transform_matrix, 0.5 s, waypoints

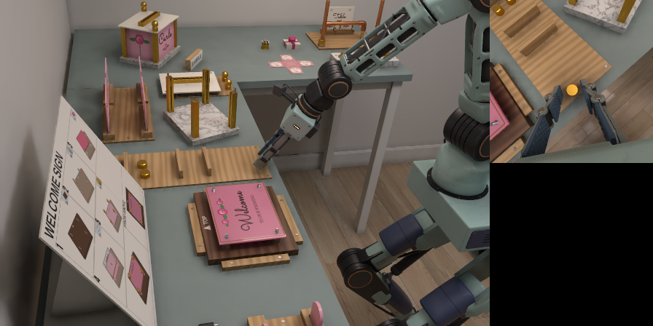R 500 -150 36, 45 -24 -86, -46 -89 1, 38. Base. Camera 823 893 761, -21 -80 -57, -97 21 6
matrix: 0.763 -0.462 0.452 0.500 -0.392 -0.887 -0.245 -0.150 0.514 0.010 -0.858 0.036; gripper: 0.038
base: 0.000 0.000 0.000

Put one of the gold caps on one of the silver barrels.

matrix: 0.762 -0.462 0.453 0.501 -0.392 -0.887 -0.245 -0.151 0.515 0.009 -0.857 0.032; gripper: 0.012
